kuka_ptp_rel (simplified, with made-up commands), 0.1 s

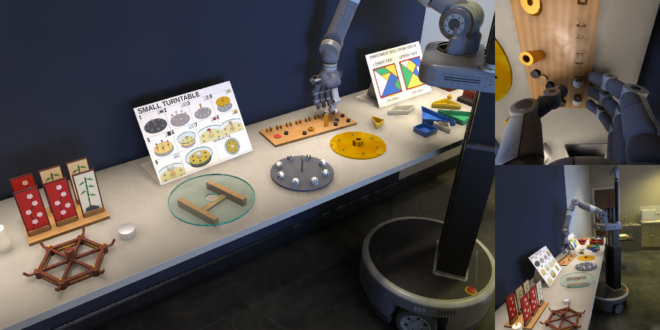R joints 20 55 7 107 -23 22 37, 546 -124 68, 0 0 -100, 75 -66 1, 36, tips 0 -30 176, 30 28 178, 0 29 178, -30 28 178. Torso joints 951. Base. Camera 79 1804 972, 35 -77 -53, -92 -40 -4

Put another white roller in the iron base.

PTP_REL {A1 -0.40, A2 0.97, A3 -0.19, A4 -0.75, A5 0.12, A6 -0.26, A7 0.25}
GRIP(35.9)
